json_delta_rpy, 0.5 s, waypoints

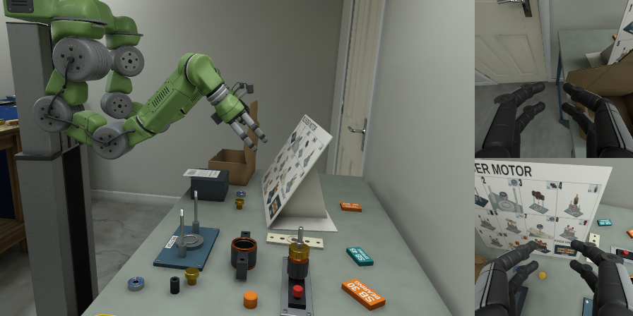R 553 -215 230, 66 8 -75, 12 -99 0, 52, tips 18 -34 147, 18 34 146, -18 35 147, -18 -34 146. L 557 341 206, 67 -18 -72, -25 -97 0, 27, tips 18 21 147, 18 -22 147, -18 -22 147, -18 21 146. Base. Camera 474 -1178 432, 3 97 -26, 100 -2 3

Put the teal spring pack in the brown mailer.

{"right": {"position": {"x": 101.5, "y": -159.2, "z": -52.3}, "rotation": {"roll": 1.2, "pitch": -9.5, "yaw": 0.2}, "thumb": {"thumb_x": 0.0, "thumb_y": 0.6, "thumb_z": 0.0}, "index": {"index_x": 0.0, "index_y": -0.5, "index_z": 0.0}, "middle": {"middle_x": 0.0, "middle_y": -0.6, "middle_z": 0.3}, "ring": {"ring_x": 0.0, "ring_y": 0.6, "ring_z": 0.3}}, "left": {"position": {"x": 0.2, "y": -0.5, "z": 0.0}, "index": {"index_x": 0.0, "index_y": 0.3, "index_z": 0.1}, "middle": {"middle_x": 0.0, "middle_y": -0.3, "middle_z": 0.3}, "ring": {"ring_x": 0.0, "ring_y": -0.1, "ring_z": 0.1}}, "base": {"forward": 0.1, "left": 0.0, "turn_left": 0.0}}
